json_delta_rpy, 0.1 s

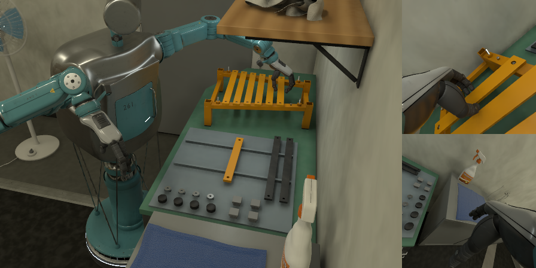R 401 -340 263, 0 0 -100, 98 -21 0, 96, tips 15 -12 123, 21 106 124, 4 106 125. L 508 549 123, -1 1 -100, -92 -40 0, 32, tips 15 -23 124, 24 -70 125, 7 -71 126. Base. Camera 1017 -815 852, -47 68 -57, 82 57 -1

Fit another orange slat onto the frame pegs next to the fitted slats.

{"left": {"position": {"x": 0.0, "y": 0.0, "z": 6.5}, "grip": 0.39, "index": {"index_x": 0.0, "index_y": -1.1, "index_z": 0.0}}}
